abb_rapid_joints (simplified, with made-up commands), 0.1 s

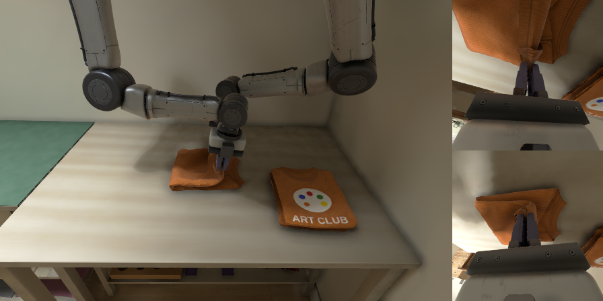R joints 37 20 -106 102 36 -67 -115, 213 0 872, -9 14 -99, 52 -84 -16, 4. L joints -9 0 -69 93 -7 -99 101, 87 -77 873, -9 14 -99, 52 -84 -17, 7. Torso joints 667. Base. Camera -397 -343 1308, 73 38 -57, 48 -88 3
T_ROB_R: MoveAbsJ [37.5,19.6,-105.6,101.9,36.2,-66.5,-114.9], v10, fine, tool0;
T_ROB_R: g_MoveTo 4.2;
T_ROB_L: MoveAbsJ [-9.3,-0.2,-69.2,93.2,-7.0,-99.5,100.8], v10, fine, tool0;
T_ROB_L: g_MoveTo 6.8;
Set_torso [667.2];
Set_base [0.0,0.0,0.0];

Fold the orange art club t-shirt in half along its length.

T_ROB_R: MoveAbsJ [37.5,20.8,-105.4,100.3,37.7,-62.8,-117.3], v100, fine, tool0;
T_ROB_R: g_MoveTo 6.0;
T_ROB_L: MoveAbsJ [-8.2,-2.1,-68.4,89.2,-6.2,-99.2,100.2], v200, fine, tool0;
T_ROB_L: g_MoveTo 0.0;
